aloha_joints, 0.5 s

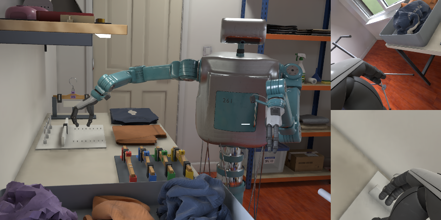R joints 119 116 -113 102 46 -67 65, 300 -705 113, 2 -3 -100, 37 -93 4, 34, tips 15 22 124, 24 71 125, 6 71 125. L joints 47 0 -21 110 0 -111 21, 544 118 164, 0 0 -100, -100 0 0, 96, tips 15 12 123, 21 -106 124, 4 -106 125. Torso joints 272. Base. Camera 1860 -54 548, -96 -16 -21, -17 98 4
[0.814, -0.007, -0.358, 1.920, -0.002, -1.934, 0.358, 1.00, 0.015, 0.012, 0.123, 0.021, -0.106, 0.124, 0.004, -0.106, 0.125, 2.071, 2.028, -1.973, 1.789, 0.798, -1.162, 1.134, 0.36, 0.015, 0.022, 0.124, 0.024, 0.071, 0.125, 0.006, 0.071, 0.125, 0.272, 0.000, 0.000, 0.000]

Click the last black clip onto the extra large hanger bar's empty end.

[0.812, -0.007, -0.359, 1.920, -0.002, -1.933, 0.358, 1.00, 0.015, 0.012, 0.123, 0.021, -0.106, 0.124, 0.004, -0.106, 0.125, 2.067, 2.117, -1.897, 1.444, 1.002, -0.963, 0.687, 0.36, 0.015, 0.021, 0.125, 0.024, 0.071, 0.125, 0.006, 0.071, 0.125, 0.273, 0.000, 0.000, 0.000]
